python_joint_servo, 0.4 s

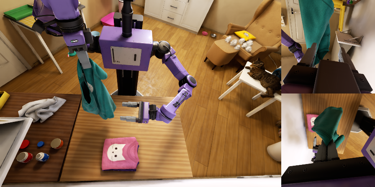R joints 143 21 79 60 11 -149 -1, 472 -120 549, 12 9 -99, -94 -30 -14, 7. L joints 65 41 122 90 -16 -63 127, 544 17 322, -4 -100 -5, 100 -4 0, 64. Torso joints 667. Base. Camera 817 48 883, -56 8 -82, -1 100 10
right.servo_j([2.501, 0.368, 1.386, 1.054, 0.189, -2.600, -0.019])
right.gripper.move(0.007)
left.servo_j([1.139, 0.721, 2.129, 1.573, -0.284, -1.095, 2.213])
left.gripper.move(0.064)
torso.move(0.667)
base.move(0.000, 0.000, 0.000)

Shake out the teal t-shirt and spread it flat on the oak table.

right.servo_j([2.502, 0.367, 1.386, 1.054, 0.190, -2.600, -0.019])
left.servo_j([1.213, 0.556, 2.114, 1.321, -0.185, -1.331, 2.234])
left.gripper.move(0.063)
